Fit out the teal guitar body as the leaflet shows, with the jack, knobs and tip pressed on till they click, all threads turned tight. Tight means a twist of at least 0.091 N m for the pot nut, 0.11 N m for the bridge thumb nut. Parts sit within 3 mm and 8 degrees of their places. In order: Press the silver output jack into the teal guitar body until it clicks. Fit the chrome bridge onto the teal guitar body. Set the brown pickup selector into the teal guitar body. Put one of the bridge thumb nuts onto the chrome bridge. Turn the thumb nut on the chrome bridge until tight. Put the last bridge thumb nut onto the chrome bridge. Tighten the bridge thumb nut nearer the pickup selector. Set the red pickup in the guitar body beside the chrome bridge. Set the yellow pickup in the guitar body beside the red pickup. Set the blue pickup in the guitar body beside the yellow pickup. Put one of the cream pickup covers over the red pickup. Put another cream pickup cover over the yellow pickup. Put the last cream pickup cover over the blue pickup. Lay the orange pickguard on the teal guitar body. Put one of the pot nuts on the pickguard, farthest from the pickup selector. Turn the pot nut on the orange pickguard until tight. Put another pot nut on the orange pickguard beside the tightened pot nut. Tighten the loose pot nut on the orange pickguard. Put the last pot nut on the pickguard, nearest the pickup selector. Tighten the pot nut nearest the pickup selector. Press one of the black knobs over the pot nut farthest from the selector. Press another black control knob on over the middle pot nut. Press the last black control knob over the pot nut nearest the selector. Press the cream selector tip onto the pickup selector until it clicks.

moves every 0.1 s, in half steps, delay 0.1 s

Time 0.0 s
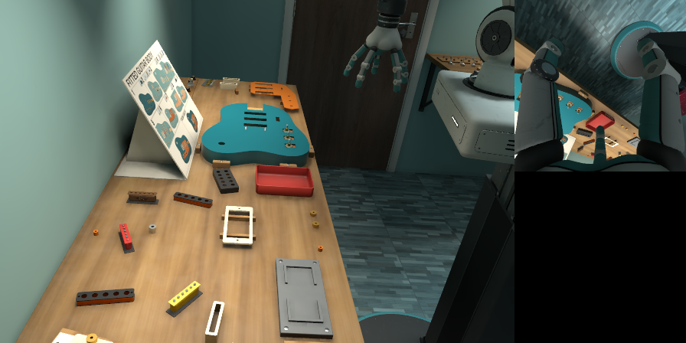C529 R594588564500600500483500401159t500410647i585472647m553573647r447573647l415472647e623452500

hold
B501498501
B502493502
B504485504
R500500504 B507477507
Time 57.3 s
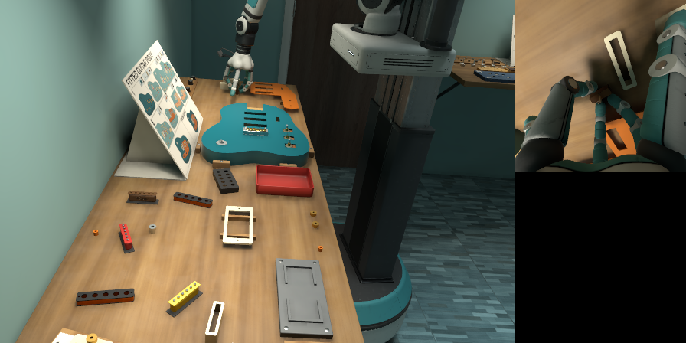C529 R488643680490599500598510519022t500481647i611464631m511515647r489515647l387464629e535491651

Rt500505500m497495500r503495500
Rt500505500m496495500r504495500
Rt500505500m496495499r504495499
Rt500503498m498497498r502497498l501500500
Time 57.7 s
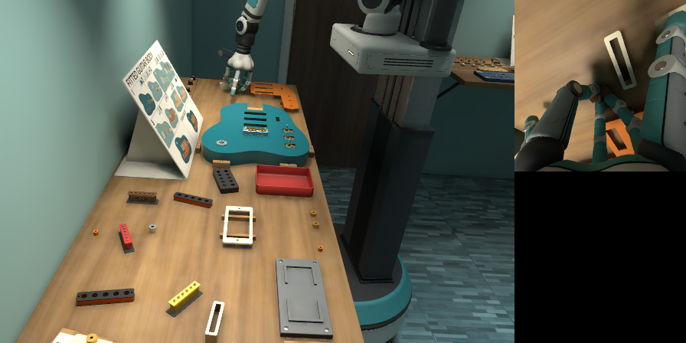C529 R488643680490599500598510519013t500486647i610464631m508511648r492511648l387464629e535491651

Rt500507495i500500499m497494495r503494495l504501503
Rt500511493i497501503m495492494r505492494l506502505
R502496499t500511493i494502505m495492494r505492494l506502505
R502490499i494502504l506502505
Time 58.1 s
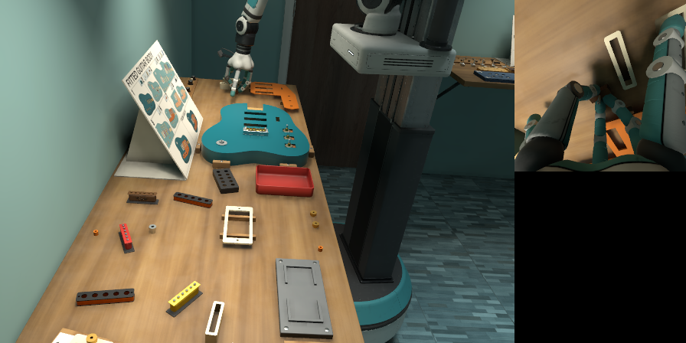C529 R488643680490599500598510519010t500487646i607466635m507510646r493510646l392465633e535491651

R503480501i495502504l506502505
R504458503i494502504l506502504
R507436508i493502504l506502504
R519420531499502498500i495501503l507502504
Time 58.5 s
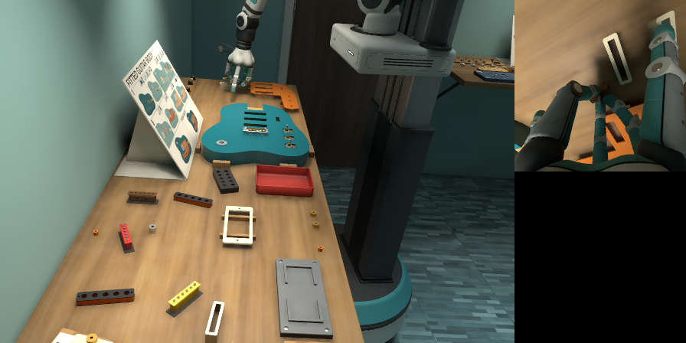C529 R488637681489599500598510519010t500487646i600468640m507510646r493510646l399467638e536488650

R535420560499504498500i495501503m496492496l507502504
R549442589500508496500i495502503l507502504
R558468605499508494500
R560488613499508494500i498501501r504491495l505501503
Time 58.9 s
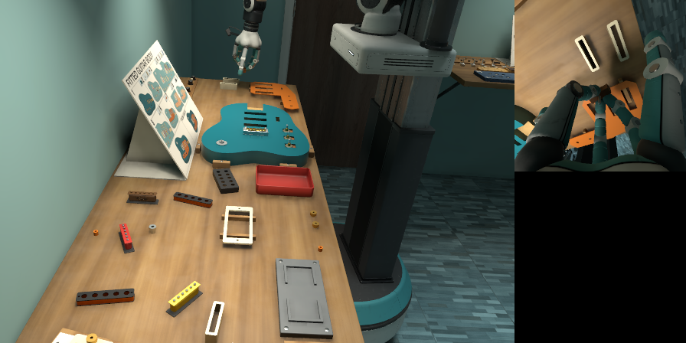C529 R496623695491600500598508515010t500487646i593470643m507510646r493510646l406470643e546480652

R561496615500508496500
R562498614502510495500i499500500m496491495
R562498614501510493500
R562498614502510495500i498500501l501501500
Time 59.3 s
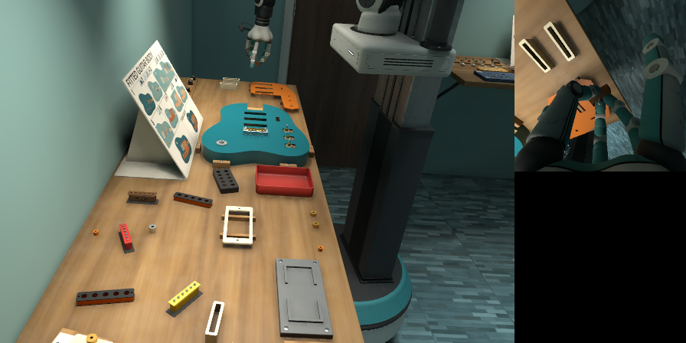C529 R510623723496600499600504508010t500487646i591470644m507510646r493510646l410470645e554486666

R561498612502508495500
R558500605502506495500
R551504593503506496500
R537510568
